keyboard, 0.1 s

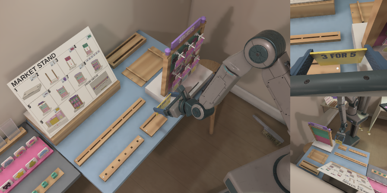R 89 1102 725, -62 57 53, 65 0 76, 99. Base. Camera 1218, 0 83 57, 100 -1 0

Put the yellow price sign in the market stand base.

> d19 r5 w13 x4
